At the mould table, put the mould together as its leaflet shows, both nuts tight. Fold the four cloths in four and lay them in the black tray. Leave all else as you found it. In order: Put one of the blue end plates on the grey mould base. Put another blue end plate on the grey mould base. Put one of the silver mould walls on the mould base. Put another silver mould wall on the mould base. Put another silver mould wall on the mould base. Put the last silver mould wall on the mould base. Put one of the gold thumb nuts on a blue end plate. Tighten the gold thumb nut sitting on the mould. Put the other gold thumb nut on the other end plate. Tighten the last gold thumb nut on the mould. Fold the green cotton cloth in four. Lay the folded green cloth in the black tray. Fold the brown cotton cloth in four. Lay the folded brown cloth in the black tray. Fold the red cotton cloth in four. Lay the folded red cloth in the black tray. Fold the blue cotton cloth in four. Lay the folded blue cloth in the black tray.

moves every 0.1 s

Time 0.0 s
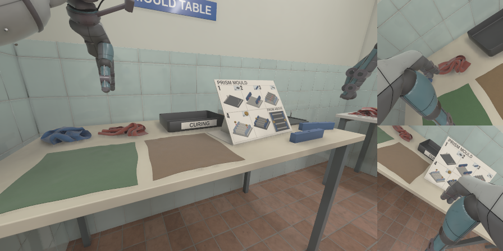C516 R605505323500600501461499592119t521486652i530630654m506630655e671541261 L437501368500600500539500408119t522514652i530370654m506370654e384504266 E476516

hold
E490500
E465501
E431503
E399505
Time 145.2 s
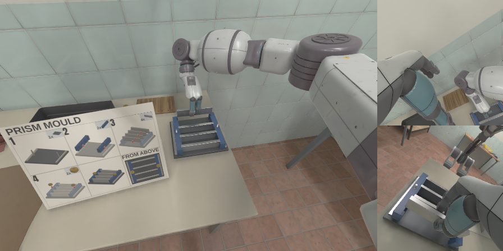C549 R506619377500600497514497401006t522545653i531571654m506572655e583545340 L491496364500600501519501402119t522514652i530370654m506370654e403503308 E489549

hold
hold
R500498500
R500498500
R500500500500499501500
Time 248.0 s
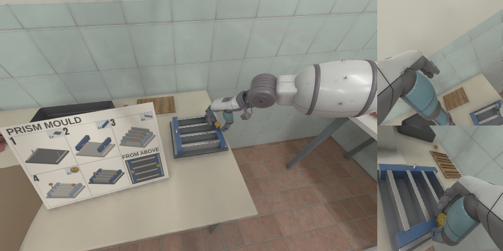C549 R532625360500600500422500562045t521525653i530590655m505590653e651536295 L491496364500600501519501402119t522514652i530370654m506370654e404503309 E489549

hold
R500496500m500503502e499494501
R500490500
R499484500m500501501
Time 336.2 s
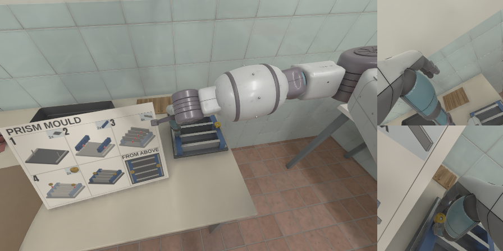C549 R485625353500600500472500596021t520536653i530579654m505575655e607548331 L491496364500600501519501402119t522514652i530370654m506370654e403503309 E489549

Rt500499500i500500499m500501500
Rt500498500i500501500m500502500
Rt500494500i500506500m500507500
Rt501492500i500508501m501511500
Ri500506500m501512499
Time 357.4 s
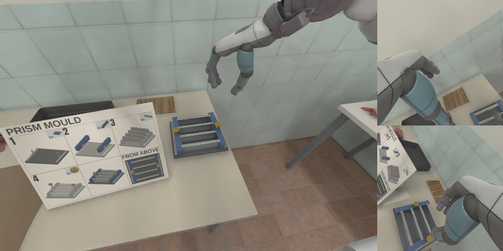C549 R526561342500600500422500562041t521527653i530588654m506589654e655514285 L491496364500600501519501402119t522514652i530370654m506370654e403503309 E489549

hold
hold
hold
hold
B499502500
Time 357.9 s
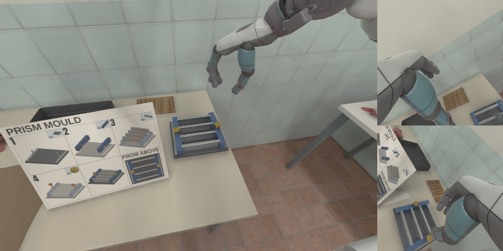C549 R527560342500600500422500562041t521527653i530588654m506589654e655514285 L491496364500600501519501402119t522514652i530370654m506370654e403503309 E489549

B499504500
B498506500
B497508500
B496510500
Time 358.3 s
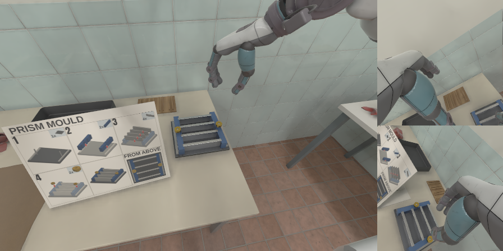C549 R527560342500600500422500562041t521527653i530588654m506589654e655514284 L491496364500600501519501402119t522514652i530370654m506370654e403503309 E489549

B496512500
B495514500
B494517501
B493519501
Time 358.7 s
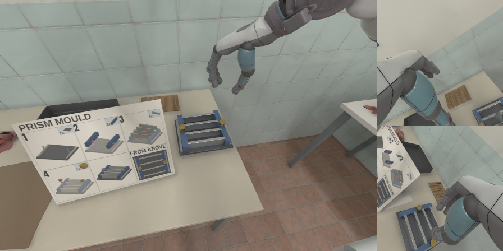C549 R527560342500600500422500562041t521527653i530588654m506589654e654514284 L491496364500600501519501402119t522514652i530370654m506370654e403503308 E489549

B493520500
B493522500
B492524500
B491526501
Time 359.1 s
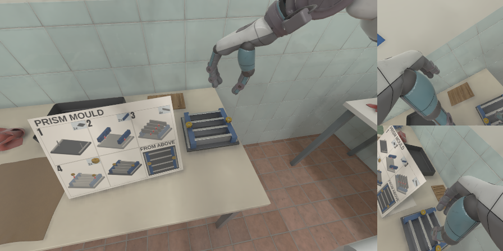C549 R527560342500600500422500562041t521527653i530588654m506589654e655514285 L491496364500600501519501402119t522514652i530370654m506370654e403503309 E489549

B490527500
B490529500
B489531500
B489532501
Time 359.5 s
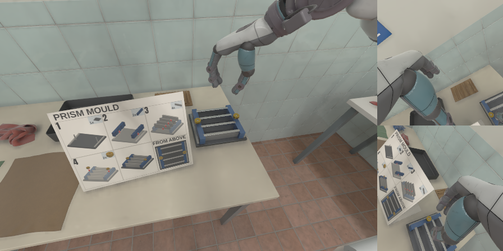C549 R527560342500600500422500562041t521527653i530588654m506589654e655514285 L491496364500600501519501402119t522514652i530370654m506370654e403503309 E489549

B488534501
B488535501
B487536500
B487537500
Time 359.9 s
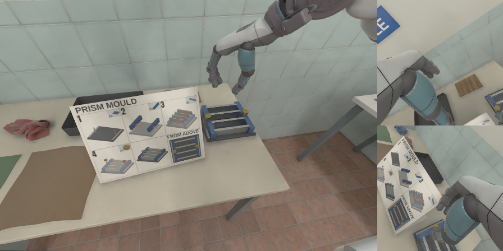C549 R527560342500600500422500562041t521527653i530588654m506589654e655514284 L491496364500600501519501402119t522514652i530370654m506370654e403503309 E489549

B487539500
B487540501
B486540501
B485541501
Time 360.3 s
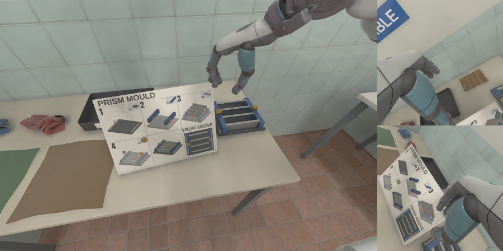C549 R527560342500600500422500562041t521527653i530588654m506589654e655514284 L491496364500600501519501402119t522514652i530370654m506370654e403503309 E489549

B485542501
B485543501
B485543500
B485544500
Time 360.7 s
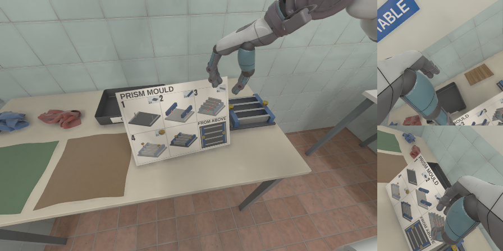C549 R527560342500600500422500562041t521527653i530588654m506589654e655514285 L491496364500600501519501402119t522514652i530370654m506370654e403503309 E489549

B485544500
B485544501
B485544501
B484544501
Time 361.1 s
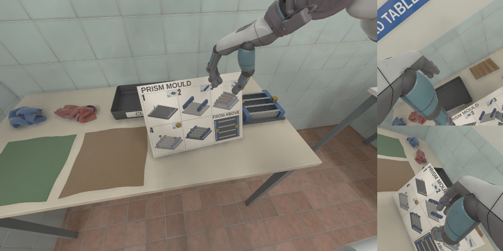C549 R527560342500600500422500562041t521527653i530588654m506589654e655514285 L491496364500600501519501402119t522514652i530370654m506370654e403503309 E489549

B484544501
B484544501
B485544500
B485544500
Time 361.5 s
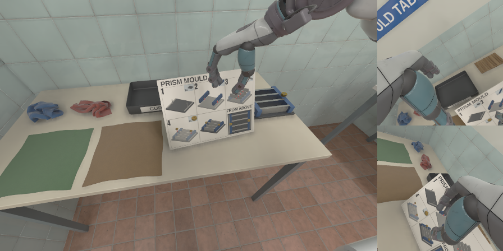C549 R527560342500600500422500562041t521527653i530588654m506589654e655514285 L491496364500600501519501402119t522514652i530370654m506370654e403503309 E489549

B485543501
B485542501
B486541501
B486541500
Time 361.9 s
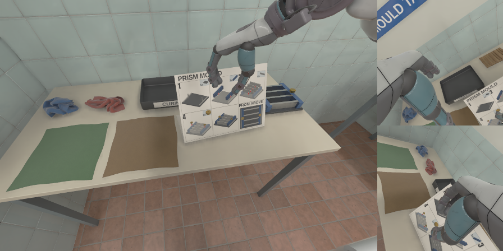C549 R527560342500600500422500562041t521527653i530588654m506589654e655514285 L491496364500600501519501402119t522514652i530370654m506370654e404503309 E489549

B486540500
B486539500
B487538501
B487537501
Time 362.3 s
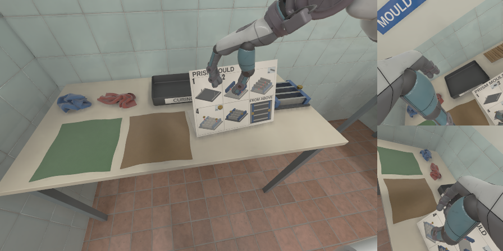C549 R527560342500600500422500562041t521527653i530588654m506589654e655514285 L491496364500600501519501402119t522514652i530370654m506370654e404503309 E489549

B488536501
B488534500
B489533500
B489531500
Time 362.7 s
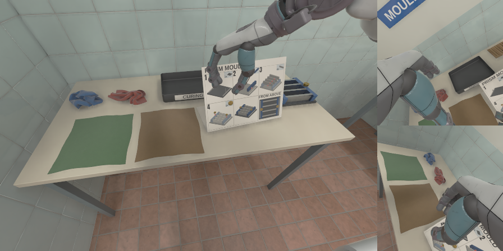C549 R527560342500600500422500562041t521527653i530588654m506589654e655514285 L491496364500600501519501402119t522514652i530370654m506370654e404503309 E489549

B490530501
B490528501
B491526501
B491524500
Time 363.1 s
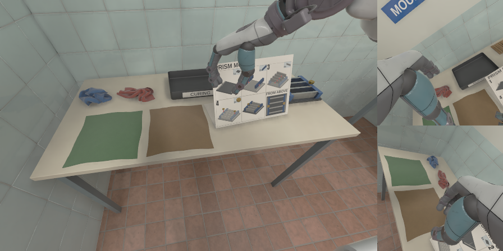C549 R527560342500600500422500562041t521527653i530588654m506589654e655514285 L491496364500600501519501402119t522514652i530370654m506370654e404503309 E489549

B492523500
B493521500
B494519500
B494517500
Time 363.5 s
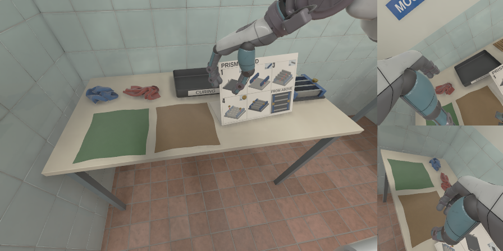C549 R527560342500600500422500562041t521527653i530588654m506589654e655514285 L491496364500600501519501402119t522514652i530370654m506370654e404503309 E489549

B494516500
B495513501
B496511501
B497509500
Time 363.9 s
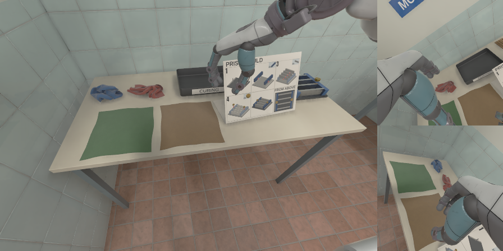C549 R527560342500600500422500562041t521527653i530588654m506589654e655514285 L491496364500600501519501402119t522514652i530370654m506370654e404503309 E489549

B498507500
B499505500
hold
hold
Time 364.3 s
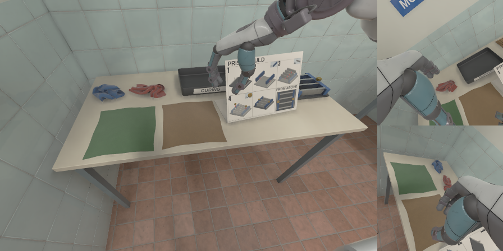C549 R527560342500600500422500562041t521527653i530588654m506589654e655514285 L491496364500600501519501402119t522514652i530370654m506370654e404503309 E489549

hold
hold
E508495
E529485
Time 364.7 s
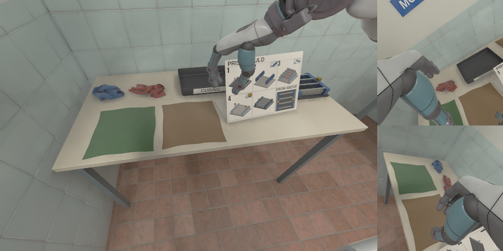C549 R527560342500600500422500563041t521527653i530588654m506589654e655514284 L492496364500600501518501402119t522514652i530370654m506370654e404503309 E489549

E555472
E569465
E561469
hold
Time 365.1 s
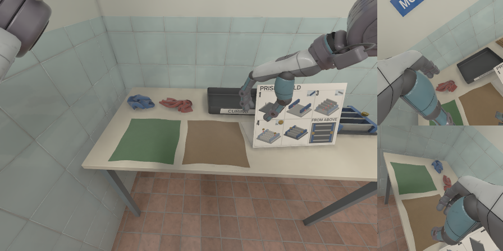C542 R552563331500600500438500579041t521527653i530588654m506589654e663517246 L522498360500600501496501400119t522514652i530370654m506370654e424506327 E502542

hold
hold
hold
hold
hold
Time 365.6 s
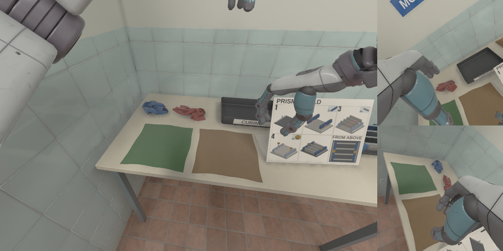C540 R559564327500600500444500583041t521527653i530588654m506589654e664517235 L531499358500600501489501401119t522514652i530370654m506370654e431507332 E506540

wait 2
L499501501
L499503502
L498505504499501499500
L497507506e498511503
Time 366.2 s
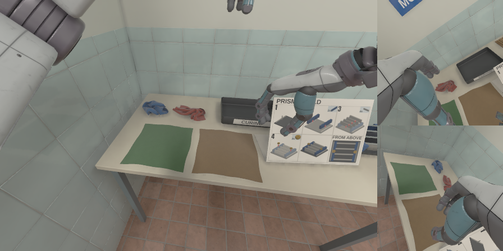C540 R559564327500600500444500583041t521527653i530588654m506589654e664517235 L530501359501600500488500401119t522514652i530370654m506370654e430508332 E506540

L495510509499502498500e496516504
L495512510499502498500e495519504
L493515512498502498500e493521504
L492515513498502497500e493523504
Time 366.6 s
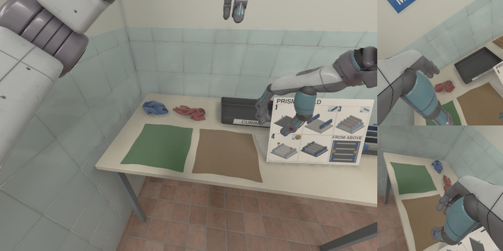C540 R559564327500600500444500583041t521527653i530588654m506589654e664518235 L528506364503600498486499401119t522514652i530370654m506370654e428515333 E506540

L491519515498502497500e491527504
L490523516498503497500e490531504
L489523517499503497500e489532503
L487526519499502497500e488535502
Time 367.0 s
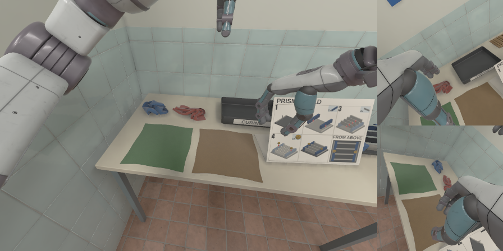C540 R559563327500600500444500583041t521527653i530588654m506589654e664517235 L525514370508600496482497402119t522514652i530370654m506370654e425526335 E506540

L485528519498502496500e485536500
L483530519498502496500e485538499
L482533520499502496500e486540498
L480536521499502497500e485543496
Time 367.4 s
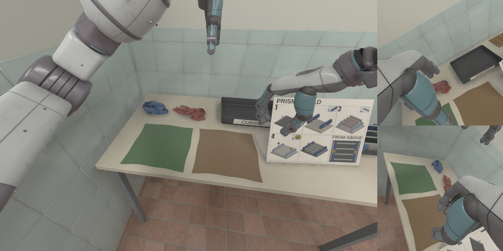C540 R559564327500600500444500583041t521527653i530588654m506589654e664517235 L518526378513599493479496402119t522514652i530370654m506370654e419542335 E506540

L479537520499502497500e484543494
L476539519499501497500e483542492
L474541519499501497500e482545489
L473541519500500497500e482544487
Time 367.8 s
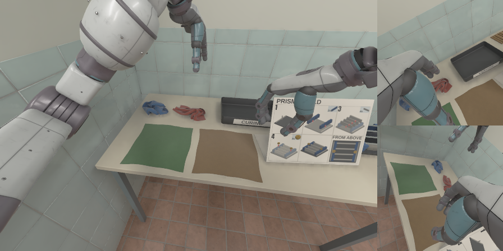C540 R559564327500600500444500583041t521527653i530588654m506589654e664517235 L508542386517598492477496403119t522514652i530370654m506370654e412559332 E506540

L471544518500500497500e481545485
L470547516e481545483
L468546514500500499500e481543480
L467546512501499499500e481541478
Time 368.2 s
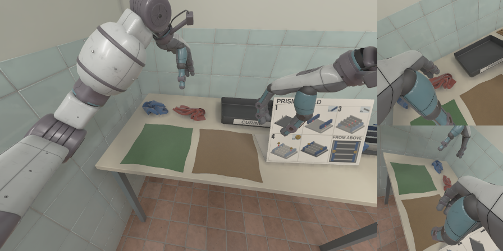C540 R559564327500600500444500583041t521527653i530588654m506589654e664517235 L496560392520598492477497403119t522514652i530370654m506370654e405577325 E506540

L465547511501499500500e480540476
L464548509501499501500e481538475
L464546507501498501500e481535474
L463546505501498502500e481534472
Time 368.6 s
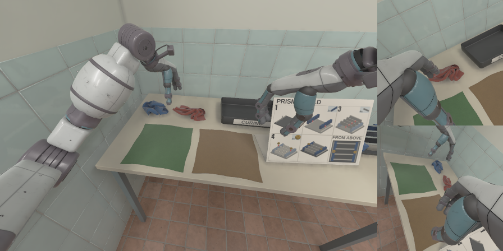C540 R559564327500600500444500583041t521527653i530588654m506589654e664517235 L482579396519598494479498402119t522514652i530370654m506370654e397592315 E506540

L463545503501498502500e482532472
L463543502502499503500e482529471
L464543499502499503500e483527471
L464540498501499504500e483523471
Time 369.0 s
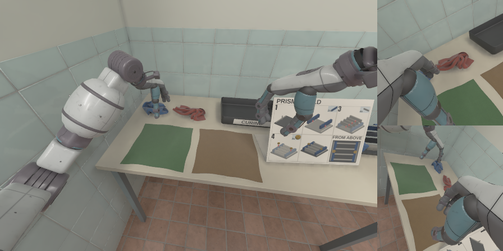C540 R559564327500600500444500583041t521527653i530588654m506589654e664517235 L467596397516599496481500402119t522514652i530370654m506370654e389604303 E506540

L465537497501499504500e484521472
L465535496501499504500e485518473
L467534494501499504500e486517473
L469530494501499505500e487515475
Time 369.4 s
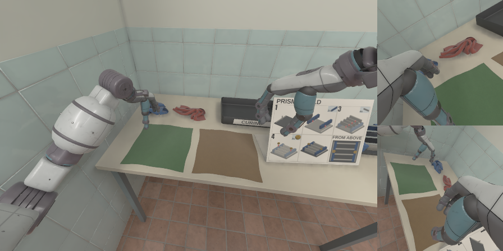C540 R559564327500600500444500583041t521527653i530588654m506589654e664517235 L453610395511599498482500402119t522514652i530370654m506370654e383612292 E506540

L471528494501499505500e488512477
L474525493501499504500e489511479
L476522493501499504500e490509480
L499501500500500500500
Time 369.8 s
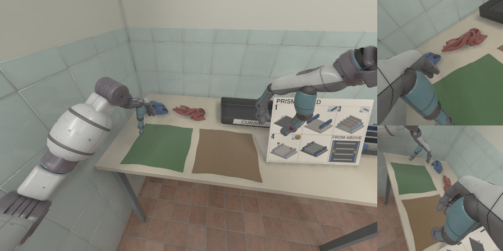C540 R559564327500600500444500583041t521527653i530588654m506589654e664517235 L448615394508600499482500402119t521514652i530370654m506370654e380615287 E506540

hold
hold
L500499500
hold
R497502502500501500500t500497500i500504500m500504500 L499500500t500498501i500502501m500502500
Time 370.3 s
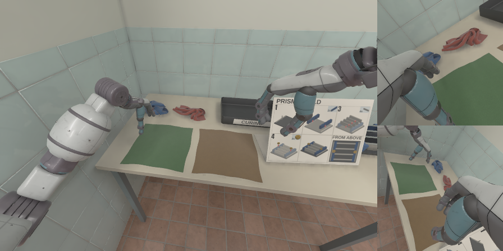C540 R559564327500600500444500583041t521527653i530588654m506589654e664517235 L448615394508600499482500402119t521514652i530370654m506370654e380615287 E506540

R491507507500503500500t500493500i500507500m500507500 L497503499t500495501i500506501m500506500
R483514513500506500500t500491500i500509500m500509500 L495506499500500501500t500492501i500509501m500509500
R475520519500508500500 L491510498t500490501i500510500m500511500
R469524522500510500500 L488511497500500502500t500489500i500509500m500511500
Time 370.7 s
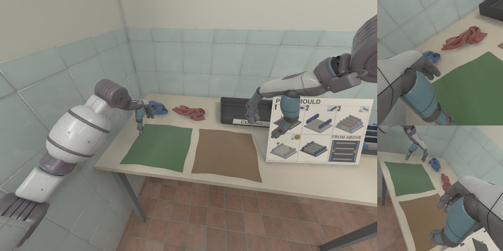C540 R553569332499600499450500586058t521519653i530597654m506597654e660515243 L446617394507600499482500402105t522505653i530380655m506379654e378616285 E506540

R464527525500511499500e478486548 L485513496t500489500i500510500m500511500
R460527526501512499500e472485552 L483512496501499501500t500489500i500510500m500511500
R458527525501513499500e468489554 L480513495501499501500t499489500i500511500m500511500
R499492491500497499500 L494499498500500499500t500489500i500511500m500511500 B500500500
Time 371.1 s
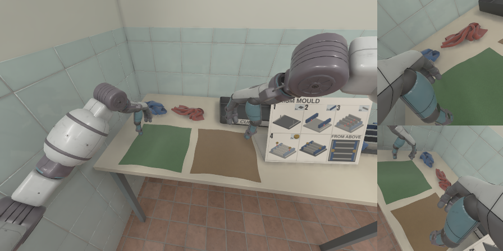C540 R539580342499600499464501593060t521518653i530598654m506598654e649509263 L444620393505600499482500402078t522492653i530393655m506393654e376616283 E506540

Lt499500500i500501500m500501500
Lt500498500i500501500m500501500 B500500498
L493502499t500497500i500502500m500501500 B500500498
hold
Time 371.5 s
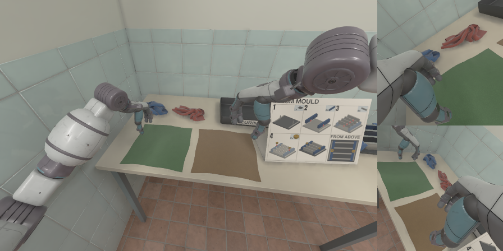C540 R544576338500600499458501591060t521518653i530598654m506598654e653511257 L444619394505600499482500402069t521487653i530397655m506397654e376616284 E506540

L496502503500500499500t500497500i500502500e504503501 B500500500
Lt500498500i500502500m500503500e509507501
Lt500498500i500502500e512510500
R498500502 L495503501t500494500i500505500m500504500
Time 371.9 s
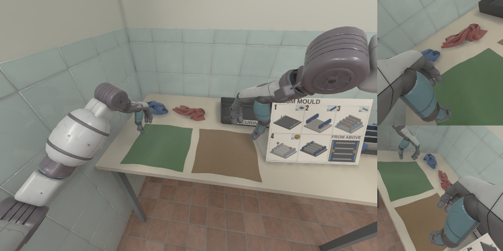C540 R544576338500600499458501591060t521518653i530598654m506598654e655511256 L445619394506600499482500402063t521483653i530401655m506400655e378617284 E506540

Lt500490499i500507499m500504499
Lt500501500i500500499m500501500e504504500
Lt500503500i500497500m500499500e515513500
Le526521500
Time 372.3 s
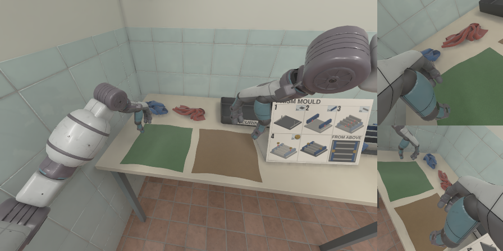C540 R545576338500600499458501591060t521518653i530598654m506598654e656511255 L445620393506600499482500402057t521480653i530403654m506403654e381619283 E506540

L501499500t500502500e532523500
L503499499e534522500
Le535521501
Le535519502
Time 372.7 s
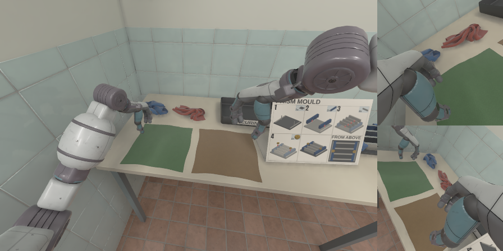C540 R545576338500600499458501591060t521518653i530598654m506598654e655511256 L445619393507600499482501402060t521482653i530401655m506402654e394628283 E506540

Le536518502
L500500501e537516502
L501500500e534513502
Le521507502
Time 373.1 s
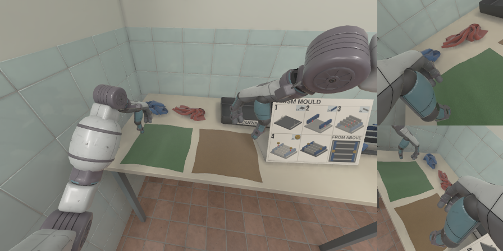C540 R545576338500600499458501591060t521518653i530598654m506598654e656511255 L445620393507600499482500402060t521482653i530401655m506402654e408635283 E506540

hold
hold
hold
R492506505500503500500 L498502500500500501500
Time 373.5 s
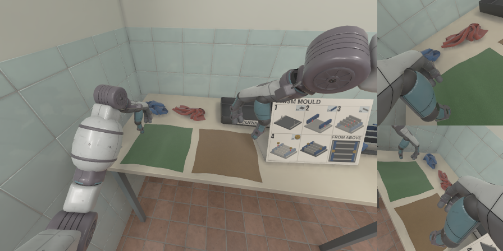C540 R545576338500600499458501591060t521518653i530598654m506598654e656511255 L445620393506600499482500402060t521482653i530401655m506402654e410636283 E506540

R485514511500505500500 L497504499
R477522518500508500500 L495507499500500501500
R472526522501509500500 L493509499500500501500
R468529525501511500500e469499547 L492510499500499502500
